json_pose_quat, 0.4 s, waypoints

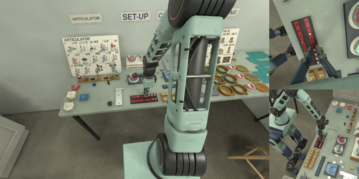R 440 -2 43, 1 0 -100, 100 0 1, 16. Base. Camera -6 127 674, 61 -7 -79, -11 -99 0
{"arm": {"position": [0.440, -0.002, 0.043], "rotation": [0.001, 0.708, 0.706, 0.003], "gripper": 0.016}, "base": [0.000, 0.000, 0.000]}

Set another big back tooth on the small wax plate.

{"arm": {"position": [0.441, -0.002, 0.030]}}
